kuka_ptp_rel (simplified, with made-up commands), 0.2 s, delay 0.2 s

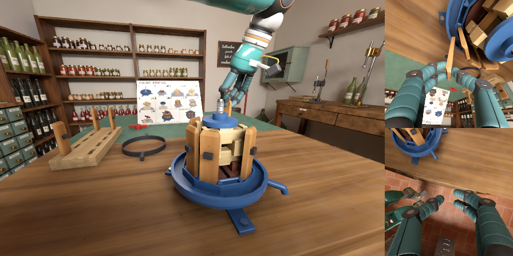R joints 87 86 -68 118 -75 65 -93, 440 -218 203, 21 34 -92, 82 -58 -3, 17, tips 0 -18 146, 12 17 147, -12 17 147. L joints 107 25 -85 50 -97 97 -158, 615 113 193, 16 37 -92, -92 39 0, 4, tips 0 11 145, 12 -11 146, -12 -10 147. Torso joints 482. Base. Head 24 17. Camera 194 38 242, 87 39 -30, 41 -91 0

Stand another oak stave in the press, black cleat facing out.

R: PTP_REL {A1 -0.02, A2 0.01, A3 0.00, A4 -0.04, A5 0.02, A6 -0.01, A7 -0.06}
R: GRIP(17.4)
L: PTP_REL {A1 0.24, A2 0.59, A3 0.35, A4 5.22, A5 0.13, A6 -0.01, A7 2.42}
L: GRIP(0.0)
